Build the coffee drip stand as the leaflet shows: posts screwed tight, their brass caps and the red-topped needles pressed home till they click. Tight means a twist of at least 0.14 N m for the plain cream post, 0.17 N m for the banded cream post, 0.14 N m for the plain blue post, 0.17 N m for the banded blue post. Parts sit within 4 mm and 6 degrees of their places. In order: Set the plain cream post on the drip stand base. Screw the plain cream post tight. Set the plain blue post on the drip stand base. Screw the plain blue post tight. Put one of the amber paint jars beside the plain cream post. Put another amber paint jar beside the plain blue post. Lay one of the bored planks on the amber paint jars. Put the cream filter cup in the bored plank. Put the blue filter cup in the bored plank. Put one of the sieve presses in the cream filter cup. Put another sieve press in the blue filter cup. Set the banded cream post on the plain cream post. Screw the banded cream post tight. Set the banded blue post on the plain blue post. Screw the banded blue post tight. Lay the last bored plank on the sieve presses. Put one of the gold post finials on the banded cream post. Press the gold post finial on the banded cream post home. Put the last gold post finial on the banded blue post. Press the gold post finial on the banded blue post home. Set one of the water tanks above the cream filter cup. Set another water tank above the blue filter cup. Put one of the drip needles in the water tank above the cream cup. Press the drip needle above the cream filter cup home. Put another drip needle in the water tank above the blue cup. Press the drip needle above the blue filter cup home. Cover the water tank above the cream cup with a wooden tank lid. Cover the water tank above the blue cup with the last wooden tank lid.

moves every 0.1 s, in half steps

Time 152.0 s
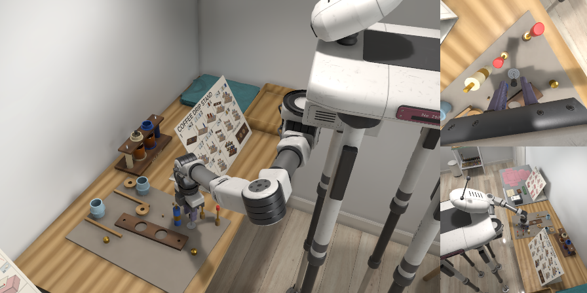C540 R473768477501600500559500419029e523675410

R500510500
hold
R500500500
R500500500500500500471
hold
R500500500
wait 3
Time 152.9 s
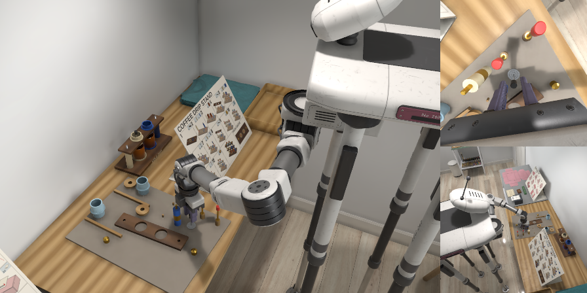C540 R473769477501600500559500419029e523676410

hold
hold
hold
hold
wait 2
R500476500
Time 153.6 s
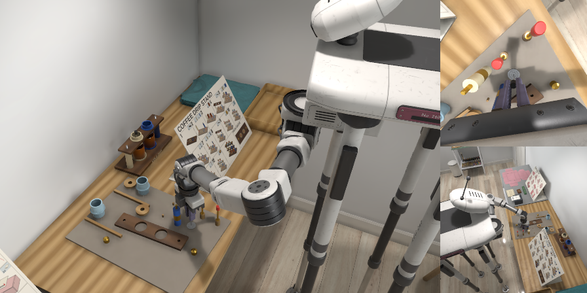C540 R473769477501600500559500419011e523676410

R498450500
R497418505500498500500
R492400510
R486390520500496500500
R477392534500496500500
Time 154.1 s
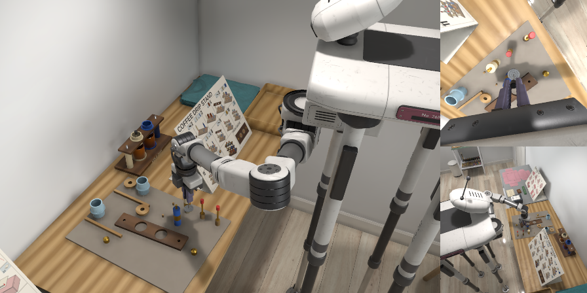C540 R471746480500600500561500421011e526664411

R465404551500492500500
R454418568500490500500
R445442582500488500500e418486552
R439460592500486500500e403522553
R439472598502486500500e400526564
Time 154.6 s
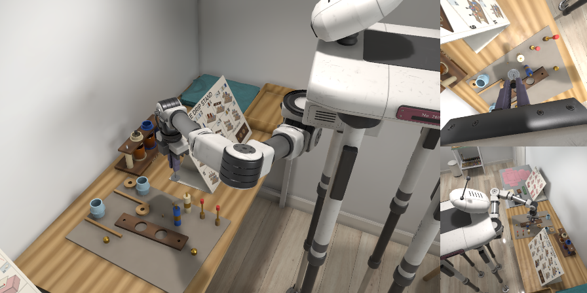C540 R459729499500600500568500427011e510659422

R439476600500486500500
R441480602500486500500
R444482603500484500500
R444484605500484502500
R449484606500486502500
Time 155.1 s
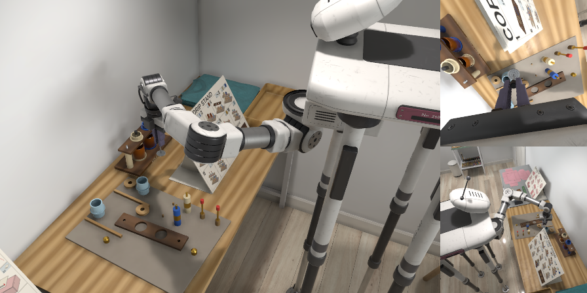C540 R444724525501600500577499437011e488659443

R451486608500486502500
R453488607500486500500
R453490609500484500500
R456492611502484501500
R460494612500486502500
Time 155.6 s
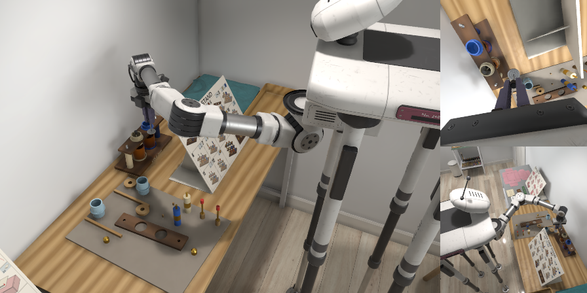C540 R432721553501600500585499447011e475660470

R462498611500486502500
R462502613500486502500
R464510609500486502500
R469528595500486502500
R475544578500488502500
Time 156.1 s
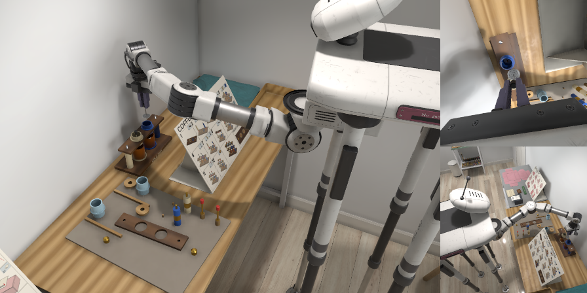C540 R424725580501600500591499458011e471665500

R484546547
R492536518
R496520501
hold
hold
hold
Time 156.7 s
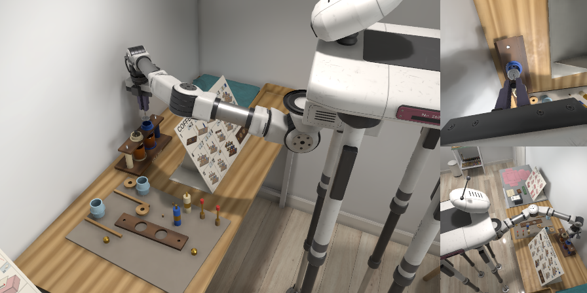C540 R422731584500600500591500459011e471670507

hold
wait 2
R502516500
R504530501502500500500
R502536501
R500528500
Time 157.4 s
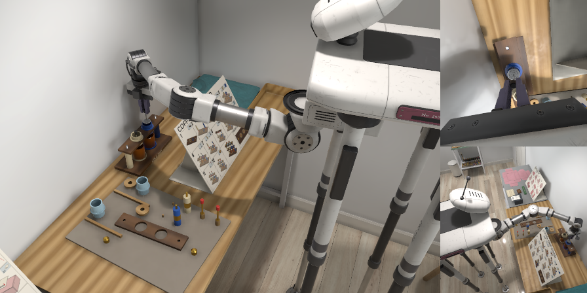C540 R423735584501600501591500459011e471672507

R500528500
R500532500
R500540498
R500542500
R500536500
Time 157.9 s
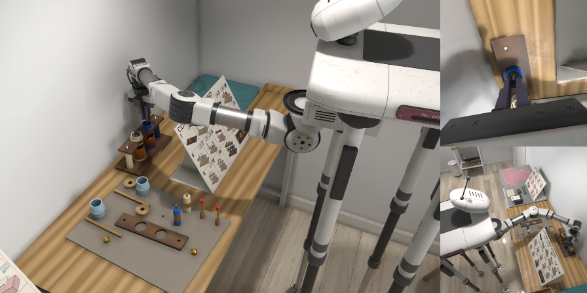C540 R423743584501600501591500459011e470676507

R500526500
R500514500
hold
hold
R500500500500500500513
hold
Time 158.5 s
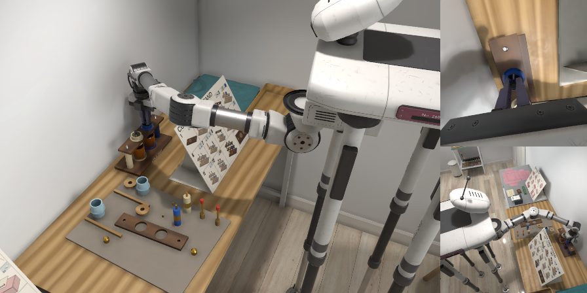C540 R423748584500600501591500459011e470678507

hold
hold
hold
hold
R500490498
R501470494
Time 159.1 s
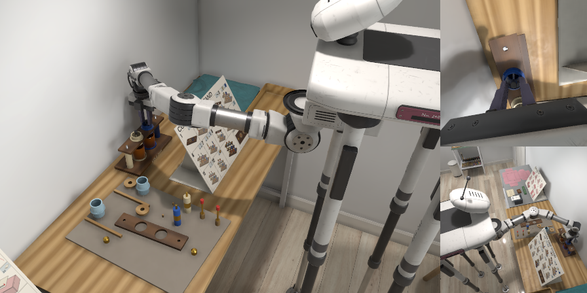C540 R423746584501600501591500459024e470678507

R502452473
R505450439
R504460409500500500504
R506478392
R509490387
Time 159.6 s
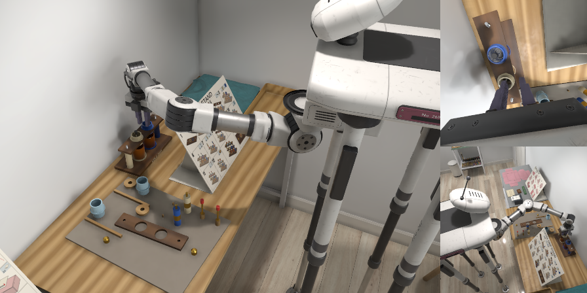C540 R424737565500600501591501459028e470670489

R512498384
R516498383500500498504
R521500384
R527500387
R532502390498500500500
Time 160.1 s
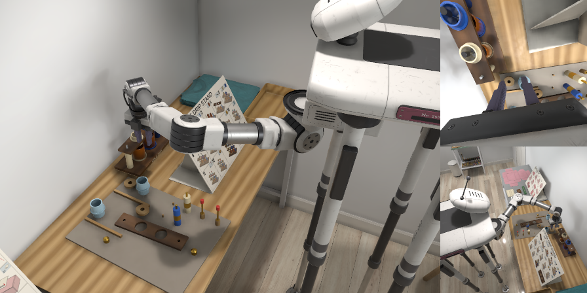C540 R429737536500600501591500459032e476667461

R541500392498500500504e550476404
R550500396
R561500400
R569500408
R580502418500500498504
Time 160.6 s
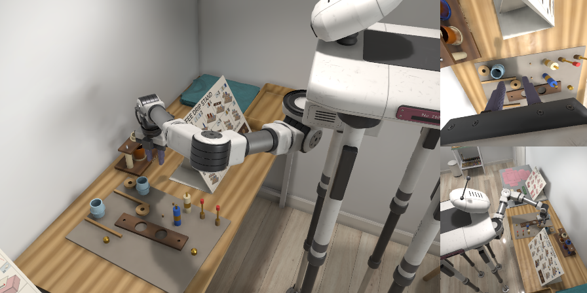C540 R442737513500600501591501459036e491661438

R590502428
R594510437
R596524443
R581544452
R560564466
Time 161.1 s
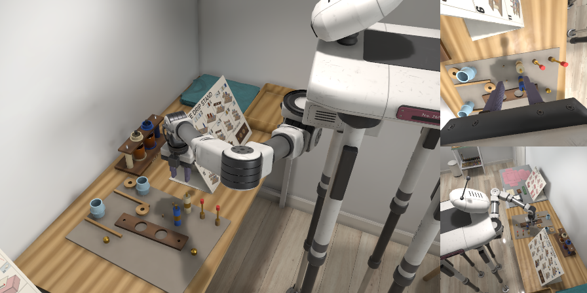C540 R466743496500600501591500459040e510659421

R535566482
R517550492
R505528497
hold
hold
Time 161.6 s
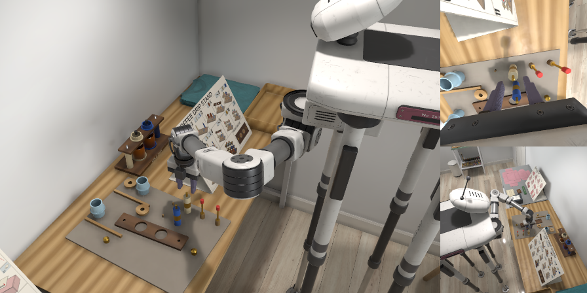C540 R470753494501600501591500459040e511664419

hold
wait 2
R498516500499500502500
R497532503499502502500
R499550502
R498558500
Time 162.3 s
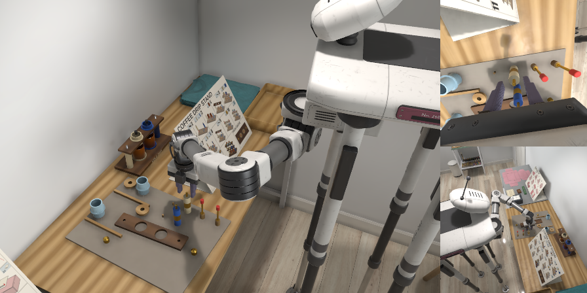C540 R469760495500600500591500459040e509667420

R500562500
R500556500
R500542500
R500526500
R500512500
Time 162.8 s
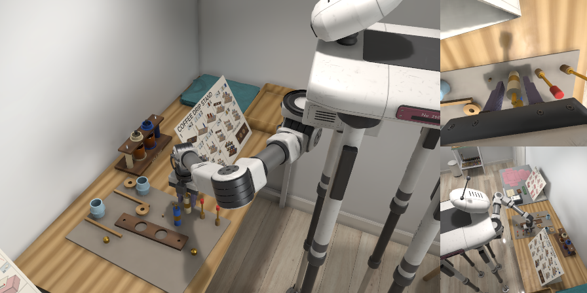C540 R469770494500600500591500459040e505674420

hold
R500500500
R500500500500500500460
hold
hold
hold
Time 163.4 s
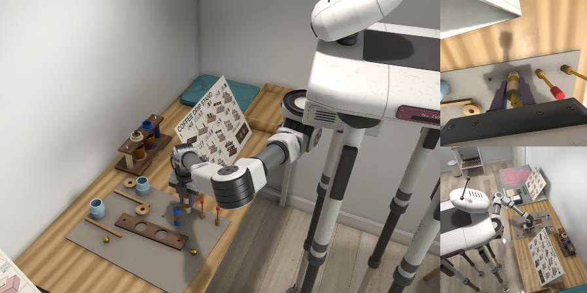C540 R469771495500600500591500459024e505674420

hold
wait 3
R500478500
R500454500
R495424503500498500500
R490408509500496500500
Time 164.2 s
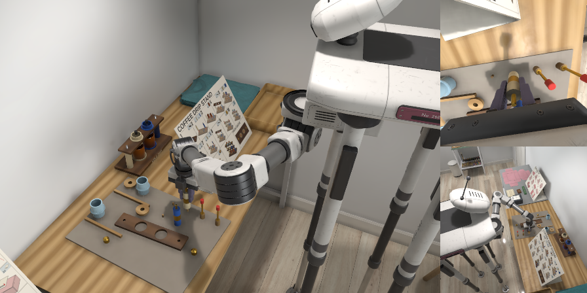C540 R469763495499600500591500459024e507669420

R478398519500490500500
R468402530500486500500
R453414544500480500500
R439428555500476500500
R429446566500472500500
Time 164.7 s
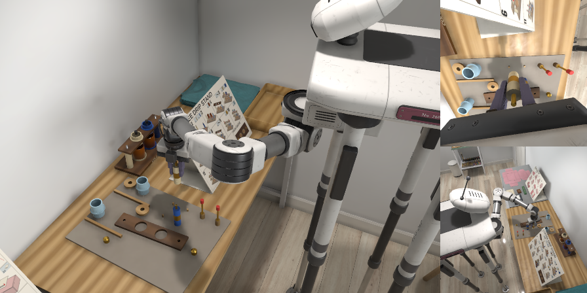C540 R459740503499600500596500472024e503658427

R424460571500470500500
R421474574500468500500
R419480574500468502500
R417484575500468502500
R417484577500468502500
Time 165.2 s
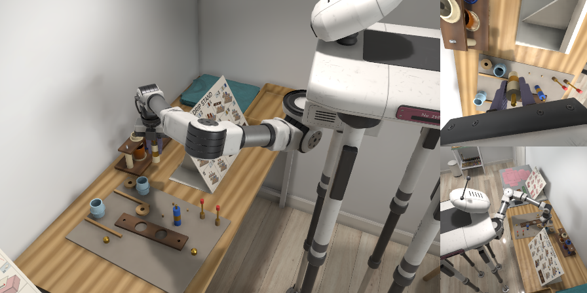C540 R439732522500600500600500499024e487657446

R417484577500466500500
R419484574500466502500
R419486574500466502500
R419488574500468502500
R424496569500470502500
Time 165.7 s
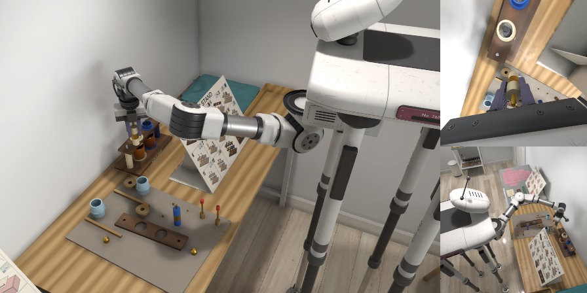C540 R419728541500600500596500528024e475661470

R433506558500474502500
R456512539500482502500
R476516520
R489512505499498502500
hold
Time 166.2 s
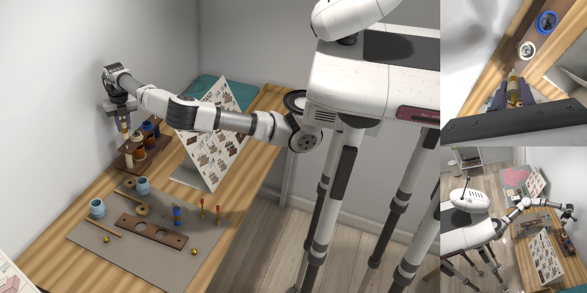C540 R408730550499600500591501541024e471666484

hold
hold
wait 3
R500508500502490500500
R500518500501480498500
R502532500500472498500
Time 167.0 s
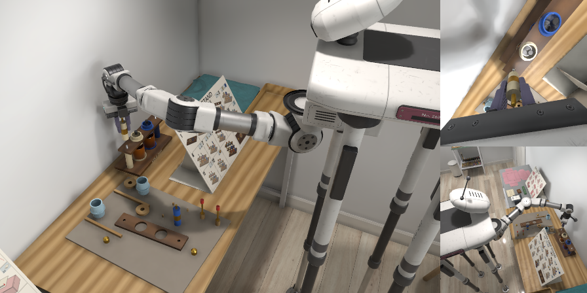C540 R408732550500600500588500547024e471666484

R500542502500472500500
R500542502500482500500
R500534500
R500524500
R500520500
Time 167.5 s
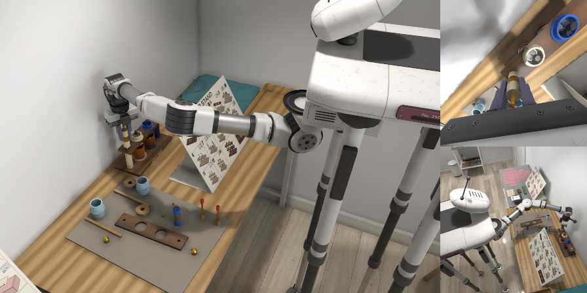C540 R408741550500600500581500558024e470670485

R500512500
hold
hold
R500504500500522500500
R500504500500550500500
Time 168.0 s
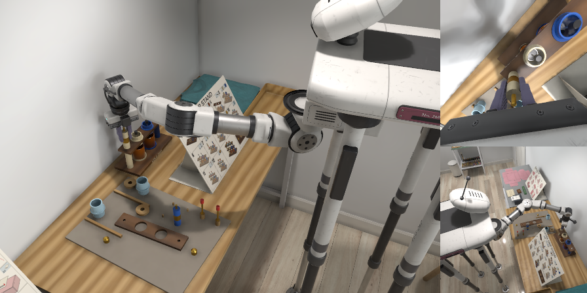C540 R408742550500600500582500557024e470671485

R500504500502582500500
R500504500502604500500
R500504500500616500500
R500504500502620500500
R500504500502620500500
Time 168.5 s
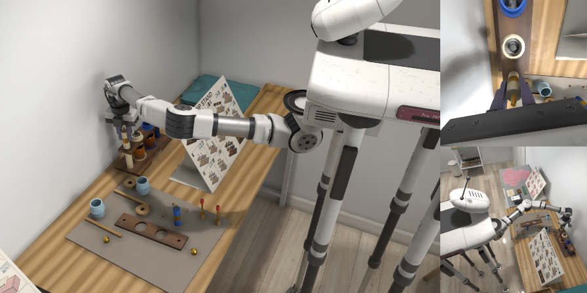C540 R408742550500600500598500482024e470674484

R500504500502620500500
R500504500502620500500
R500504500502620500500
R500504500502620500500
R500504502502620500500
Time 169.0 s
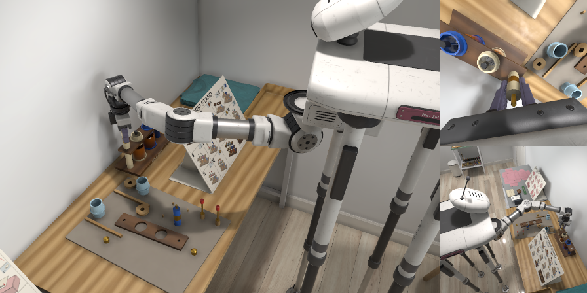C540 R408742550500600500535500406024e469676483

R499504502500620500500
R499502502500616500500
R500502500502598500500
R500500500502572500510
R500500502500540500509
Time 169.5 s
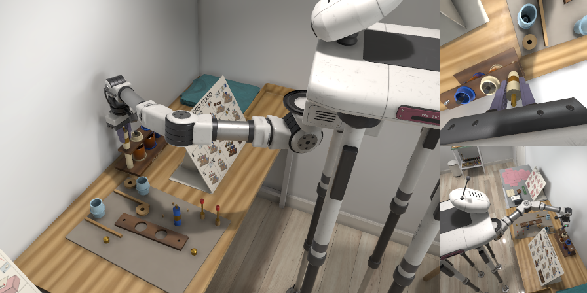C540 R408742550499600500441500419024e469678482

R499500502500516500500
hold
R500500498502496500500
R502500500500478500500
R500500500500452500500
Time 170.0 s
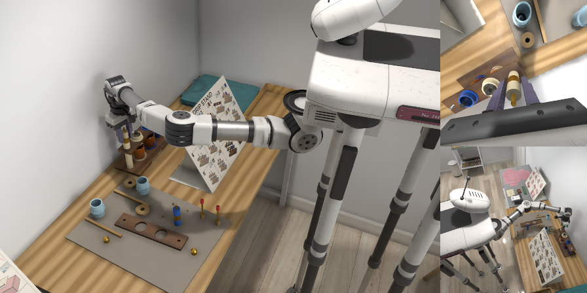C540 R408742550499600500440500420033e469678482

R500498502500420500500
R500498498500396500500
R500500500500386498500
R500500500500382498500
R500500500500382500500
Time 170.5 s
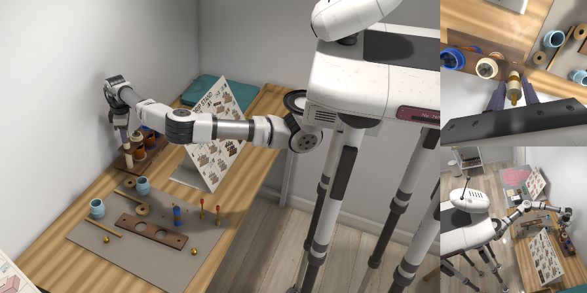C540 R408742550500600500521500402033e469677483

R500500498500382500500e502486500
R500500498500382500500
R500500502500380500500
R500500502500380500500
R500500500500382500500
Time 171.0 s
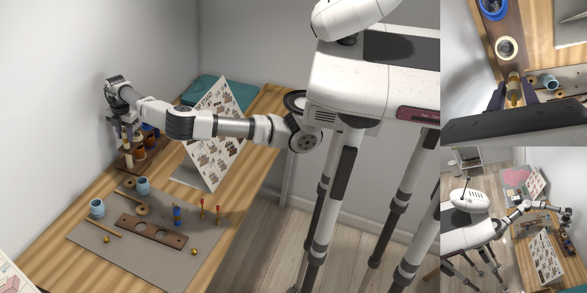C540 R408742550500600500595500469033e470674484

R500500498500382500500
R500500500500386500500
R500500502500404500500
R500500500500430500467
R500500500500460500500
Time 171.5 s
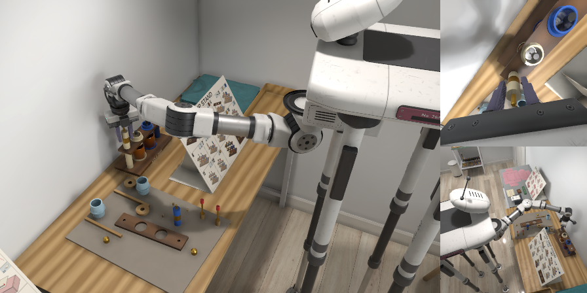C540 R408742550500600500585500553033e470672484

hold
hold
hold
hold
R500500500500504500500
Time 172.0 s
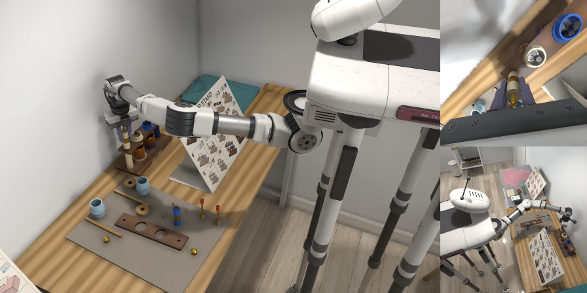C540 R408742550500600500581500558024e470672484

R500502500500524500500
R500502500500548500500
R500502500500580500500
R500502500500604500500
R500502500500616500500
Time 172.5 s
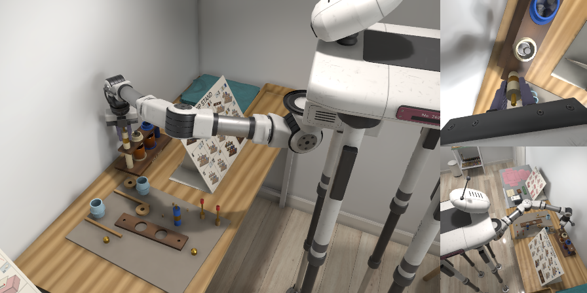C540 R408742550500600500598500521023e470673484

R500502500500618500500
R500504500500618500500
R500502500502618500500
R500502500502618500500
R498502500502618500500
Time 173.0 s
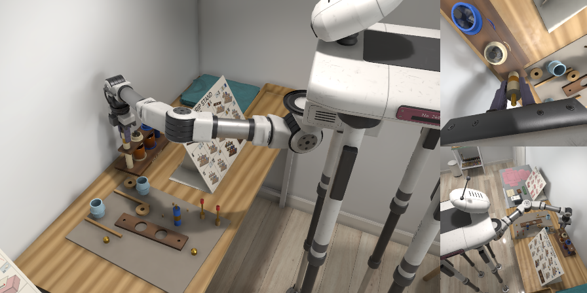C540 R408742550500600500569500428023e469676483

R498502500502618500500
R498502500502620501500
R498502500502620501500
R499502502500614500500
R499502502500596500500
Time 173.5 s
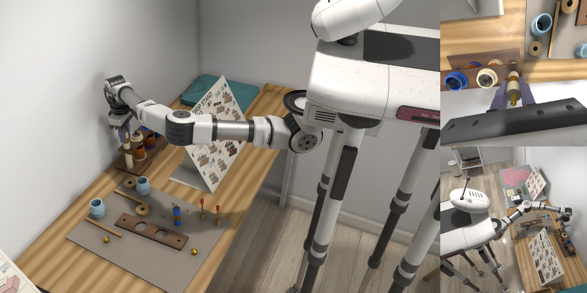C540 R408742550500600500473500404023e469678483

R499500502502572500500
R499500502502540500500
hold
hold
hold
R499500502502500500510
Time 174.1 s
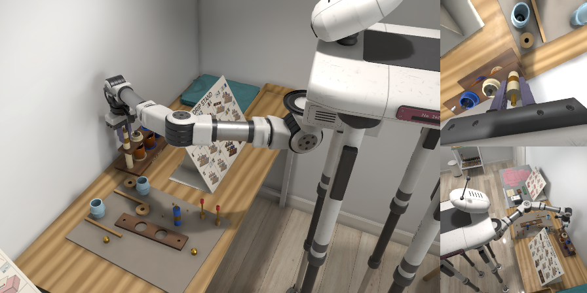C540 R408742550500600500435500424023e469679483

R499500502502500500509
hold
R500500502500498500500
R502500500500486500500
R502500500500464500500
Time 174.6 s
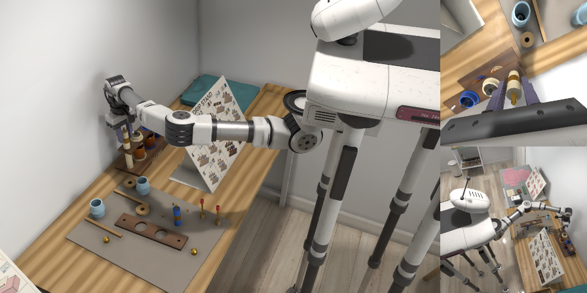C540 R408742550500600500437500422033e469679483

R500500498500436500500
R500500500500408500500e500488502
R500500500500390500500
R500500500500382500500
R500500500500380500500
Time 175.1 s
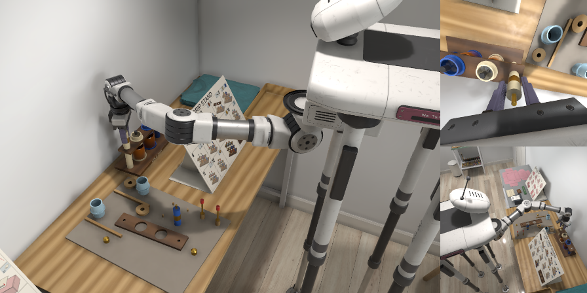C540 R408742550500600500511500401032e469676483

R500500500500382500500
R500500500500382500500
R500500500500382500500
R498500500500380500500
R500500500500382500500
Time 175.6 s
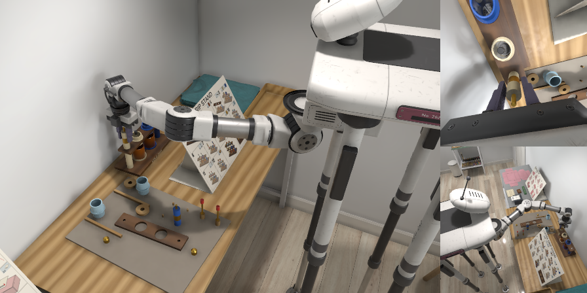C540 R408742550499600500586501449032e470674484

R500500500500382500500
R500500500500382500500
R500500500500394500500
R500500500502416500500
R500500500500444500467
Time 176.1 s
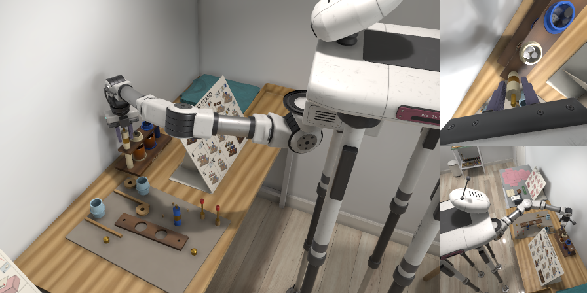C540 R408742550500600500590500543032e470672484

R500500498500474500500
hold
hold
hold
hold
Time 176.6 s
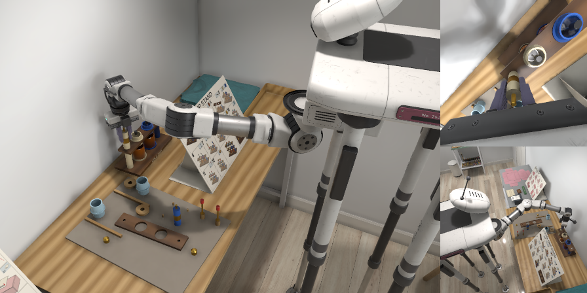C540 R408742550499600500581500558024e470672484

R500500500500512500500
R500502500500534500500
R500502500500564500500
R500502500500592500500e500506498
R500502500500610500500
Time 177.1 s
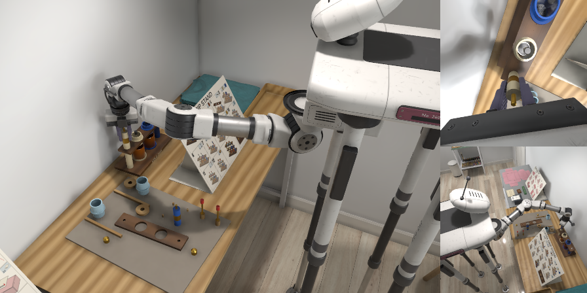C540 R408742550499600500598500522024e470673484

R500502500500618500500
R500502500500620500500
R500502500500618500500
R500502500500618500500
R500502500500618500500
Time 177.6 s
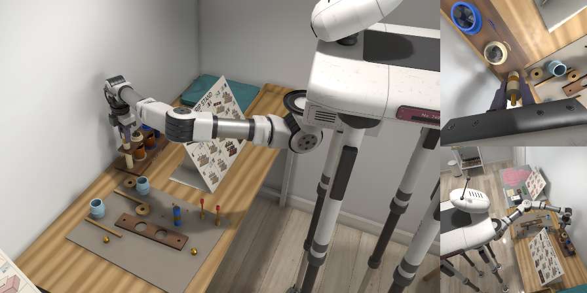C540 R408743550500600500561500421024e470675483

R500502500500620500500
R500502502500618500500
R500502502500618500500
R500502502500618500500
R500502500502608500500
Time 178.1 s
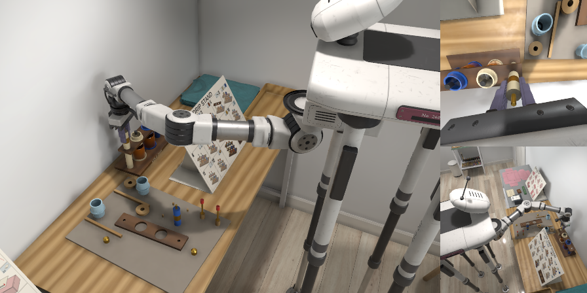C540 R408743550500600500464500407024e469678483

R500500500502586500500
R500500502500554500510
R500500502500526500509
hold
hold
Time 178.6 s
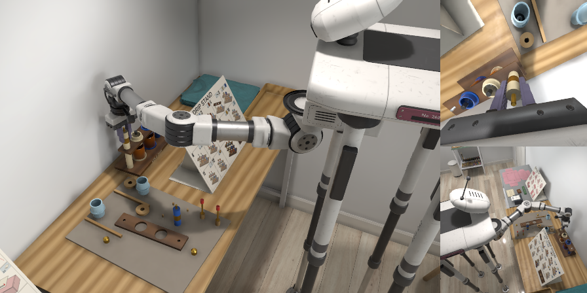C540 R408743550500600500435500424024e469679483

hold
hold
R500500500500486500500
R500500500500466500500
R498500500500436500500
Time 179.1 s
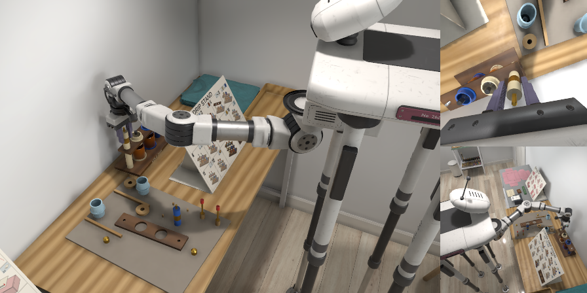C540 R409743550500600500443500417033e469678483

R498500500500408500500
R500500500500388500500
R500498500500382500500
R500498498500382500500
R500500500500382500500e502484501
